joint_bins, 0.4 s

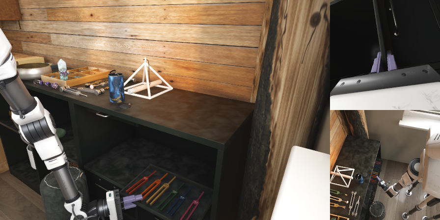R joints 145 -31 -25 43 -86 79 -76, 589 -150 461, 76 -64 5, 6 -1 -100, 13. Torso joints 642. Camera 59 -617 1118, 77 51 -37, 56 -83 1

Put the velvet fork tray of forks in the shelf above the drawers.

126 125 129 133 127 125 131 130 128
